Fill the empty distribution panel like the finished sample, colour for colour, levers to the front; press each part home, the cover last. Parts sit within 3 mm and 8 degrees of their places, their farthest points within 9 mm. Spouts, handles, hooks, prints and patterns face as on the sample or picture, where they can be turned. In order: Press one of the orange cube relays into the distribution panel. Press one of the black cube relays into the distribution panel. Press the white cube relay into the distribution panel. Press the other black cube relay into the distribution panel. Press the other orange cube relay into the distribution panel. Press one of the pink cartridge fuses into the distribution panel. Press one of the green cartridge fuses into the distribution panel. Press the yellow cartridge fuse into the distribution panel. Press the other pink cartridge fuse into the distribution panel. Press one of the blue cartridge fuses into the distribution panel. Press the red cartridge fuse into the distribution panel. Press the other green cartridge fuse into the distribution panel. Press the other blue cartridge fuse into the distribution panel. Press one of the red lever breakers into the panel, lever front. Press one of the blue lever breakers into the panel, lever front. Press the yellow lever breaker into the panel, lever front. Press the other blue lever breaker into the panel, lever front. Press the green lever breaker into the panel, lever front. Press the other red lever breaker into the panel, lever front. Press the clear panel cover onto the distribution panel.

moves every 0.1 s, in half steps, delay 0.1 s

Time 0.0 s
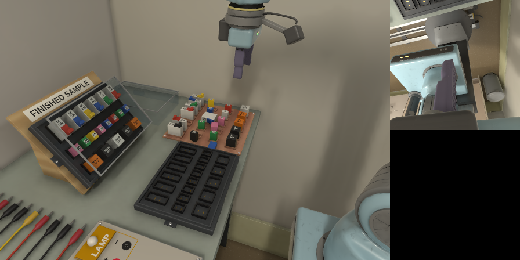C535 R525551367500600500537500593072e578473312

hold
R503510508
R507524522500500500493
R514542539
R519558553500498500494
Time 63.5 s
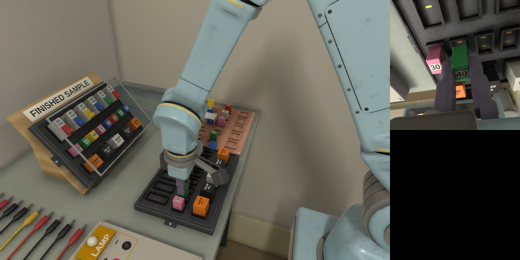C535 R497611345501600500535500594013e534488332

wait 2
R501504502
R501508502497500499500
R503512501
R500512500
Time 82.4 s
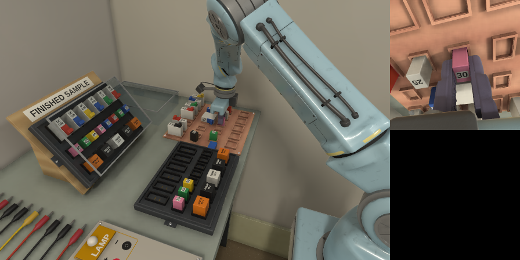C535 R527619432501600500463500407014e522518367

hold
hold
hold
R500484500
R499468498500496500500
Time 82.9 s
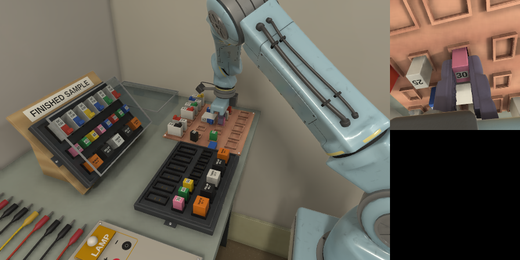C535 R527619432501600500463500407013e523518367

R495452486500482500500
R491448472500466500500
R485460457500450500500
R481480447500436500500
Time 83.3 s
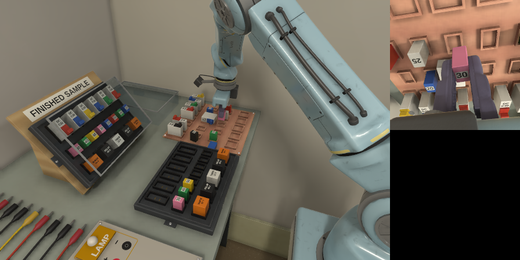C535 R526609428500600500481500402013e526509360

R481494443500430500500
R481498440500428500500
R480500441500426500500
R480502441500426500500
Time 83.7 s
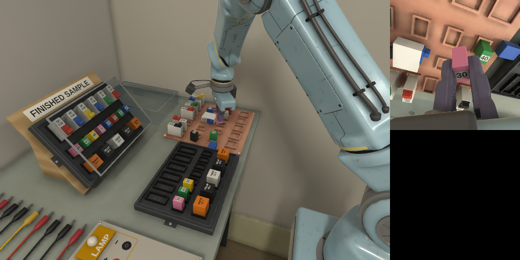C535 R522607415500600500533500406013e531501354

R480502441499428498500
R480500441500428500500
R478500440500426500500
R481500440500426500500
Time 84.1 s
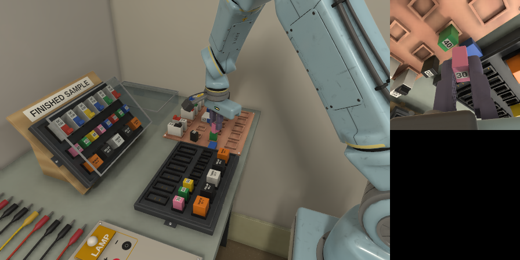C535 R517607403500600500578500438013e535495349

R481500440500428500500
R481500440500428500500
R481500440500426500500
R480500441499426498500
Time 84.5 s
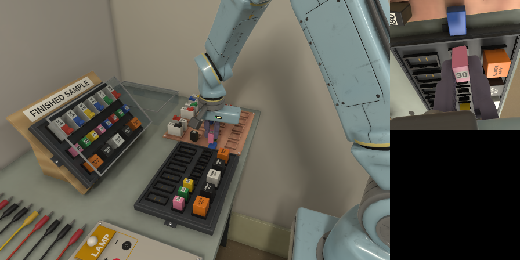C535 R513607389500600500599500489013e538491345

R480500441499428498500
R478500440500428500500
R480500441500428500500
R481502440500428500500
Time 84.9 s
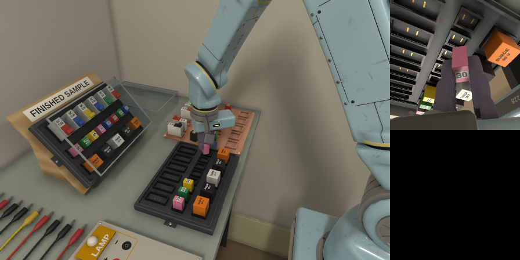C535 R508607377500600500590500543013e540489342

R480502441500428500500
R481502443500430500500
R484506451500438500500
R486510459500450500500
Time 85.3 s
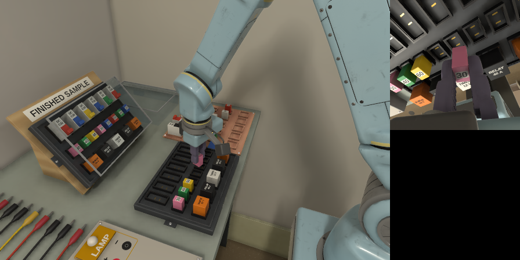C535 R504608364501600500556500583013e540488339

R490516471500464500500
R494518485500480500500
R498512494500492500500
hold
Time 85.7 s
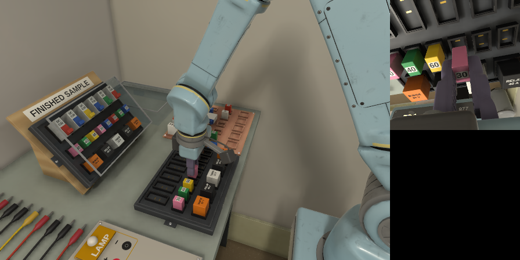C535 R502611359501600500535500594013e538489339

hold
hold
R500506500499500498500
R500512500
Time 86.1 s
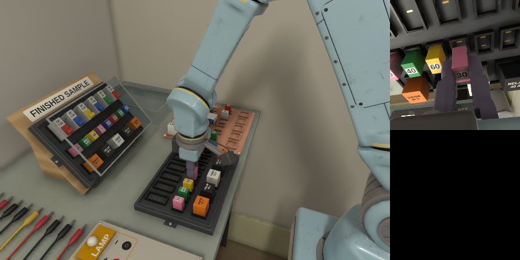C535 R502612358501600500535500594013e537489339

R498514501
R501512502
R500514500
R500518500
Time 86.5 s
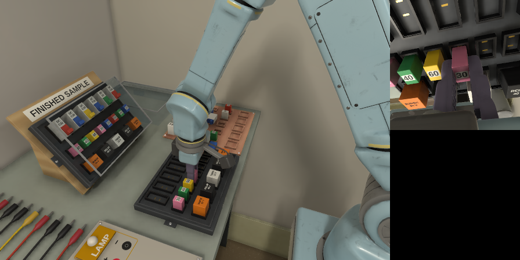C535 R502614359501600499535500594013e535491341

R500524500
R500532500
R498532501
R498532501
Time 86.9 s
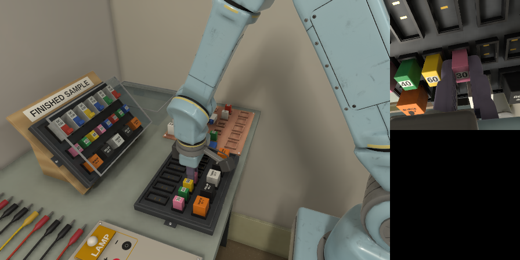C535 R502616358501600500535500594013e534492341

R498528501
R500522500
R500510500
R500498500
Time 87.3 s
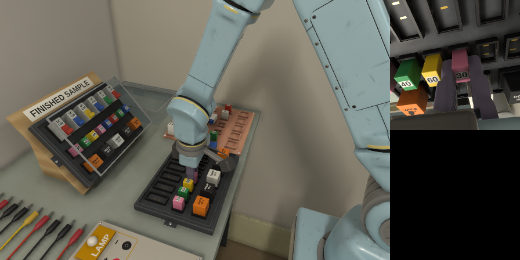C535 R502616359501600500535500594013e534492341

R500496500
hold
hold
R500496500500500500510
R500496500500500500505
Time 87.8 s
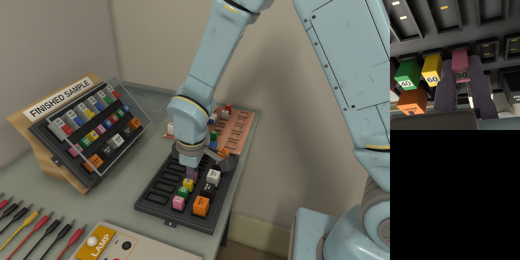C535 R502616359501600499535500594013e535492341

hold
R500498500
R500496500
R499490498
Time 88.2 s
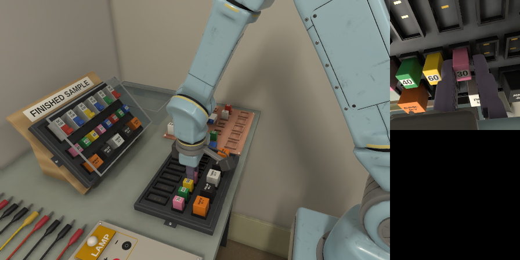C535 R502615358501600499535500594018e535491341

R498478497
R499464498
R503462508501510502500
R507472524503530505500
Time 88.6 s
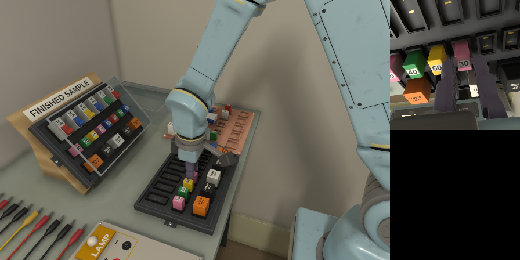C535 R502609358501600500536500593018e540488338

R510488539506546508500
R512498550508556509500
R513506554510562510500
R511510555510564510500
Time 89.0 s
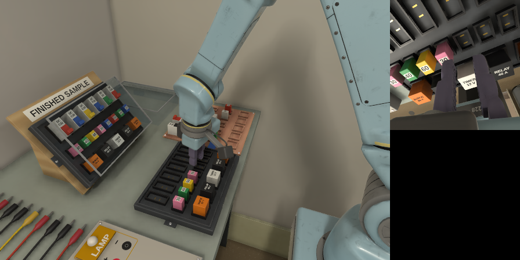C535 R504607367496600505566499575018e541487337

R515510558511566509503
R515510558512566507500
R515510555513564505506
R515510558514566503500
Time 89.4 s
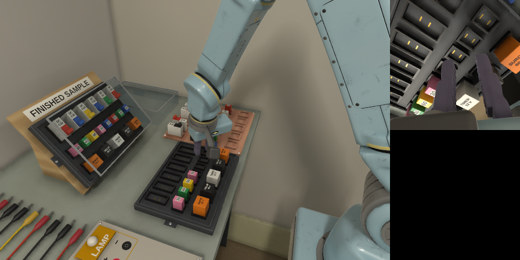C535 R507609380495599516594499534023e535490337

R515508555514564503504
R517508554514562500500
R515510548513556501500
R511512541510546500500
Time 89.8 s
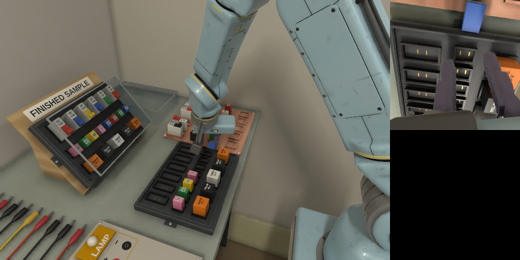C535 R511611391504596527599499487029e524496334

R511514531509536499503
R508516519506524498500
R504514509503512501500
hold
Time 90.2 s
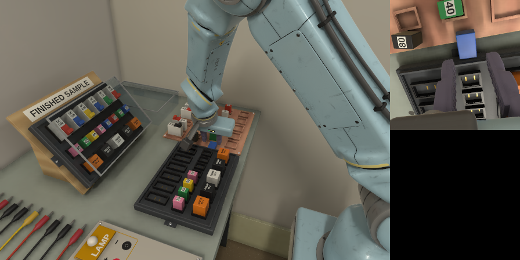C535 R513614397511595530593500464032e518501334

hold
hold
hold
R502518506500502500500
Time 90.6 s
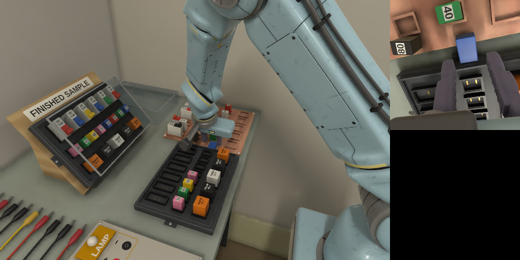C535 R513615398511595531593501463032e518501334

R505534511500504500496
R507536510
R509526506
R507514503
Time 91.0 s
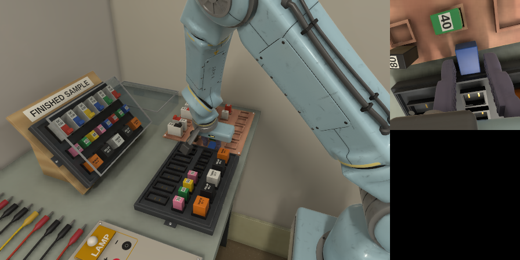C535 R514621399512595530592501462028e516505339

hold
hold
R499500498500500500485
hold
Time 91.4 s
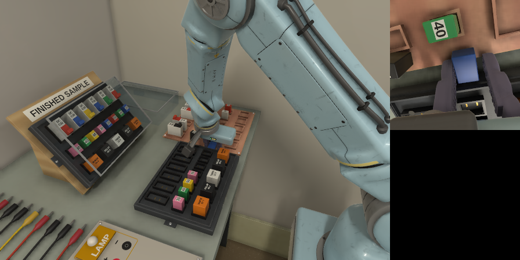C535 R515622400512595530592501462027e516505339

R500500500
hold
hold
hold
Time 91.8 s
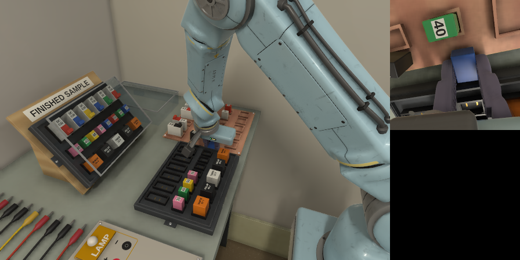C535 R515622399512595530592501462020e516505339

R500500500500500500490
hold
hold
hold
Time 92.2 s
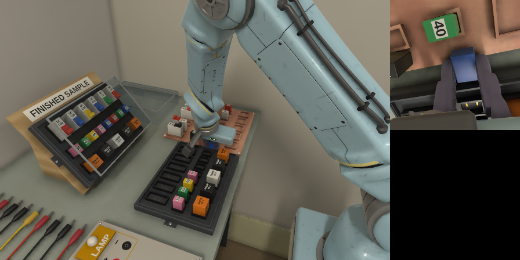C535 R515622399512595530592501462020e516505339

hold
R501486504
R503470508498500501500
R507448507488500503500
R509438503475500510500
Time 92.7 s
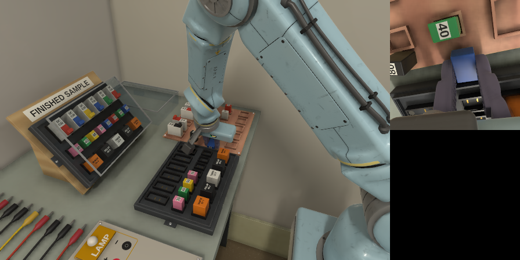C535 R515617400511595529592501462020e520501339

R509458489458500516500e579462548
R506480474442498522500e573482569
R502492464433496526500e567498580
R503490462430496528500
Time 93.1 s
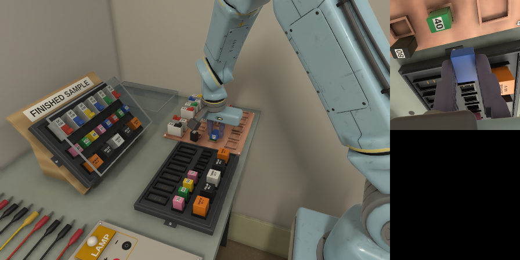C535 R517610397499600496592499462020e536496352

R505490461430498528500
R505490465430498528500
R506488467429498527500
R509486470429498527500
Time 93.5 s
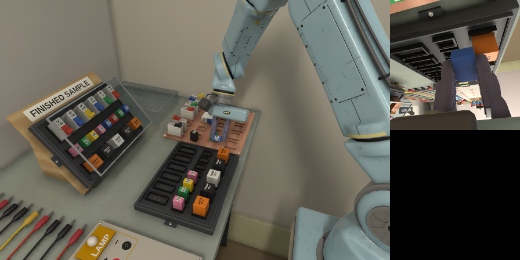C535 R518607389480583447593499464020e546503369

R509484470429498527500
R508484473430498526500
R508488480438500523500
R508492483447500519500
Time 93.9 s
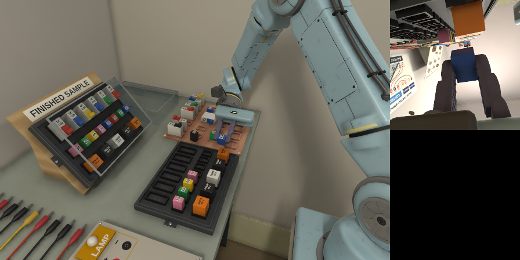C535 R519604383469542415594498465020e555516386

R507502488463498513500
R504512492478498507500
R502512496491500504500
hold
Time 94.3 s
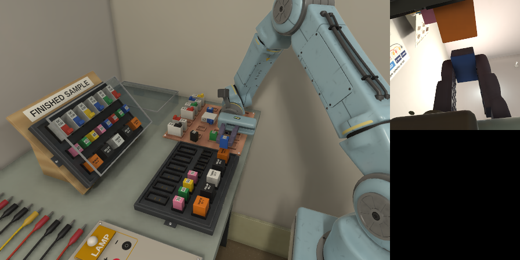C535 R521604381467518407594498466020e559525393

R499502498
hold
hold
hold
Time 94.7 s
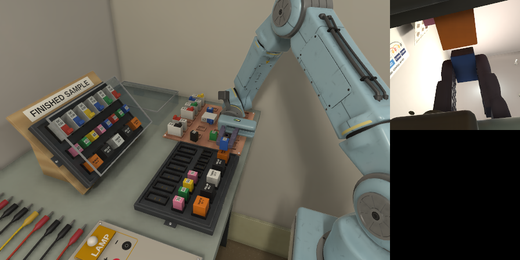C535 R520605380467517407594499466020e558525393

R499506503497500499500
R501512504494500499500
R499512503
R500508500500500500510
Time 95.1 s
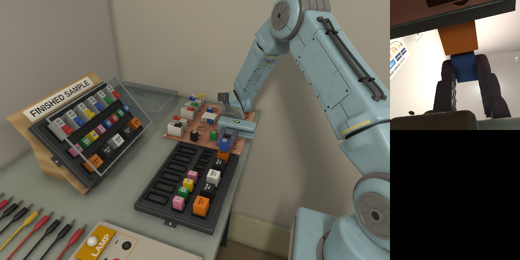C535 R521607381467515407594497466020e559527394

R500504500500500500506
R500500500500500500500
R500500500
hold
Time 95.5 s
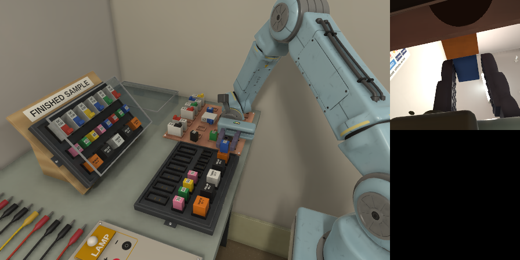C535 R520607381467515407594497466026e558528394

hold
hold
R496500501500500500505
R492500503502500499500
R492498503514500495500
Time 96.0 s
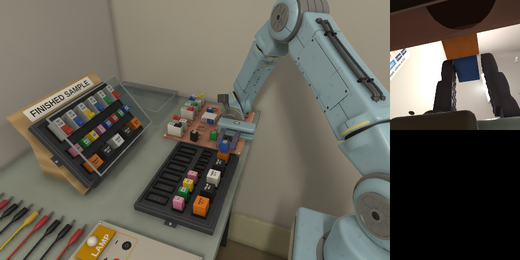C535 R520607381467515407594497466029e558528394

R497496499528500491500
R501494497545500484500
R500494500556500479500
R500492500564500476500
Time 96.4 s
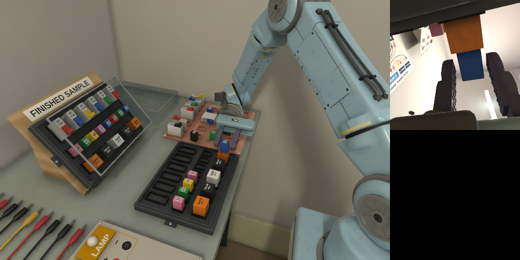C535 R519607381469541414594498465031e551514383

R500494500566500477500
R500496500568498476500
R501496502568498476500
R501498502566500477500
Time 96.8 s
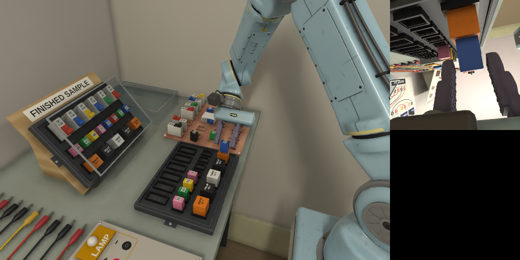C535 R519606381481581445594498465031e544497361

R502498503565500478500
R499500503556498479500
R499500503546498483500
R501500502535500488500
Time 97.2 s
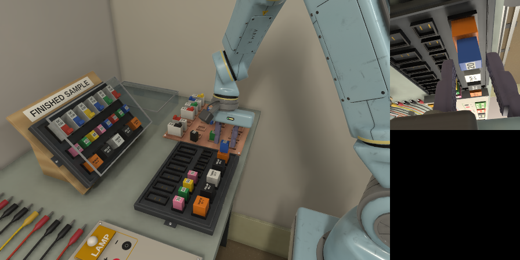C535 R520605382496599485594499465031e540489342

R501500502523500491500
R501500502511500495500
R500500500
hold
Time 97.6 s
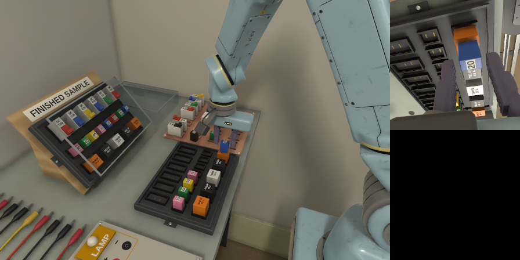C535 R520605382501600500594499465031e538488337

hold
R504508499
R507514500500500500496
R506512498
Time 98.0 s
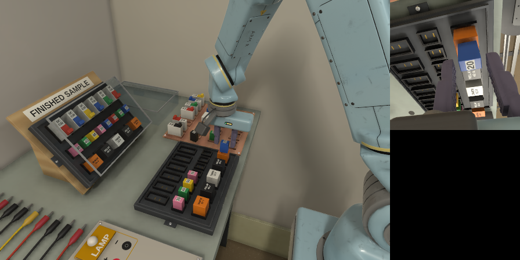C535 R521606382501600500594499465031e538488338

R503506501
hold
R500500500
R499500498500500500485
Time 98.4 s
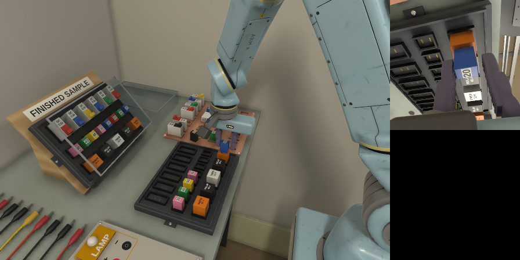C535 R521607382501600500594499465027e538489339

hold
R500500500
hold
hold
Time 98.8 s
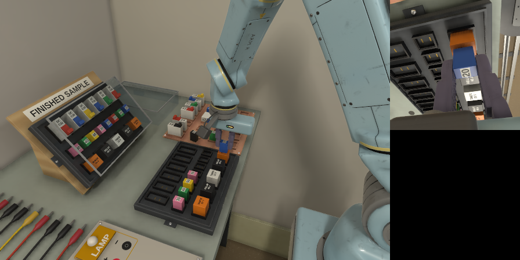C535 R521607382501600500594499465020e538489338

hold
R500498500
R500486500
R498474497
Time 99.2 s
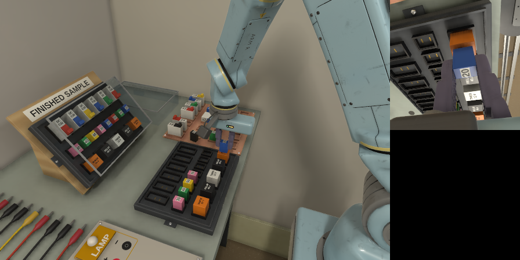C535 R521606382501600500594499465020e538488338

R478472481
R454482464
R435500450
R430514446
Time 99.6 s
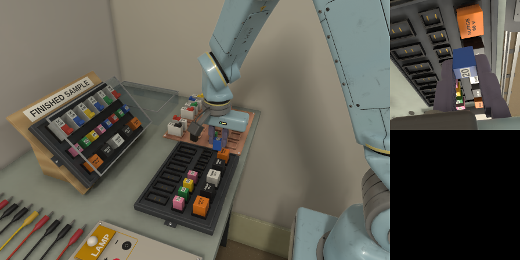C535 R513602375501600500594499465020e537487331

R441530456
R460538469
R479538483
R493528493
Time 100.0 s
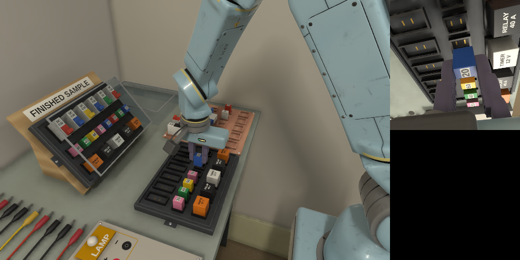C535 R503610368501600500594499465020e529491329

R500514500
R500504500
hold
R500500500
hold
R500504500
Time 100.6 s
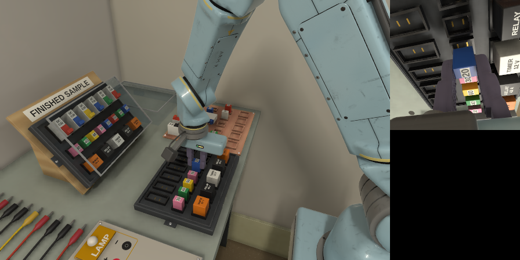C535 R503611368501600500594499465020e528492330

R500508500
R500512500498498501500
R500514500
R500516500500500500500
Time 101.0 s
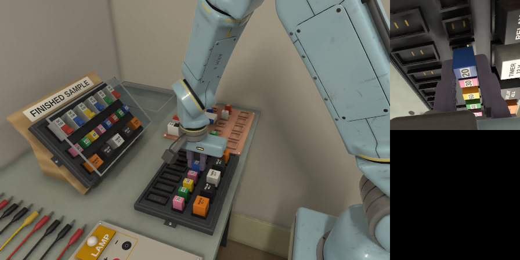C535 R503614368500600499594500466020e527493332

R500518500
R500524500
R500530500
R500530500
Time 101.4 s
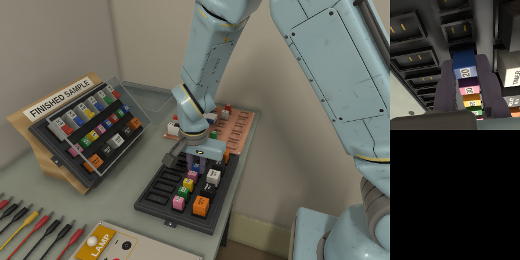C535 R503616368500600500594500465020e525494333

R500534500
R498530501
R498522501
R498510501
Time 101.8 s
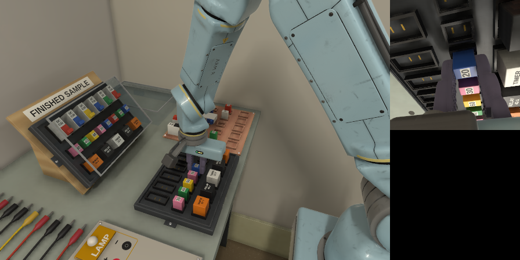C535 R503616368501600500594499465020e525495332

R498498501
R498496501
hold
hold
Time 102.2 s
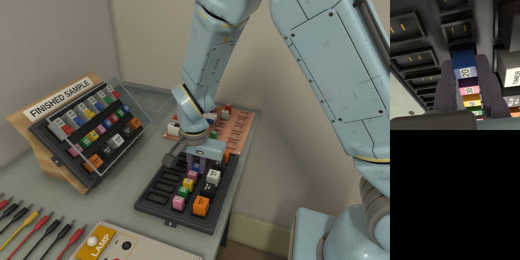C535 R503616368501600499594499465020e525494332

R498496501500500500510
R498496501500500500505
R500498500
hold
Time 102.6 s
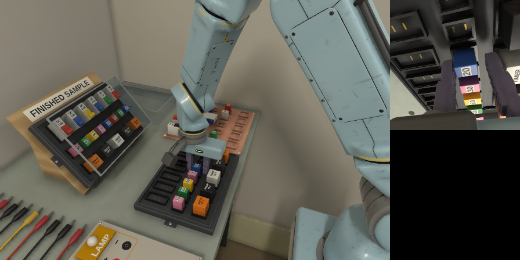C535 R503615368501600499594499465025e526494332

hold
hold
R500496500
R498490501
R497480502
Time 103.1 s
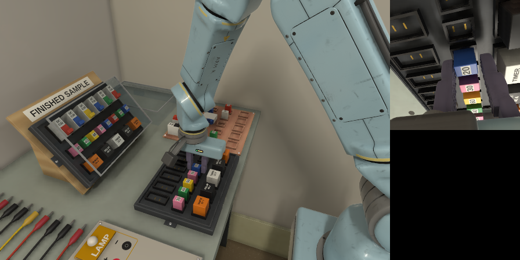C535 R503614368501600499594499465025e526494332

R498468501
R506464515
R516470545
R522482572
